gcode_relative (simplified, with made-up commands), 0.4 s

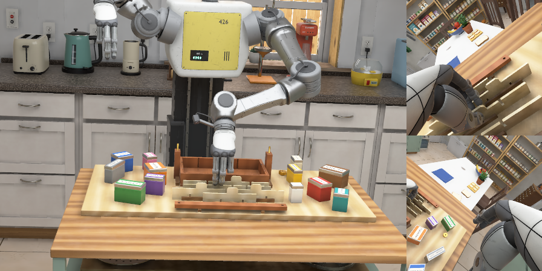R 475 -393 413, 0 0 -100, 100 0 0, 104, tips 9 -10 133, 26 112 135, 7 113 135, -11 43 71. L 706 -78 72, 6 0 -100, -99 13 -6, 10, tips 16 -38 134, 25 -65 136, 7 -64 136, -11 -44 72. Base. Camera 2474 -485 715, -94 19 -27, 18 98 5

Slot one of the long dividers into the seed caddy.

T2 G91 G1 X0.5 Y0.7 Z-0.6 A0.0 B0.0 C0.0 S0.0
T2 M100 (thumb) 0.4 -1.9 0.1
T2 M100 (index) 0.1 5.3 -1.1
T2 M100 (middle) 0.0 4.7 -0.5
